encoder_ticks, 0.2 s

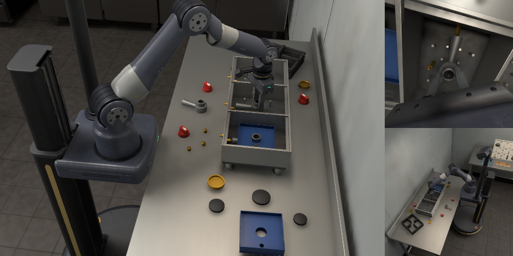R joints -32 53 67 0 60 3, 527 293 102, 0 0 -100, -48 88 0, 31. Torso joints 580. Base. Camera 437 -966 1095, -9 73 -67, 99 12 0
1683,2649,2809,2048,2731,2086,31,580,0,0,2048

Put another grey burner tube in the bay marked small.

1683,2663,2812,2048,2714,2085,0,580,0,0,2048
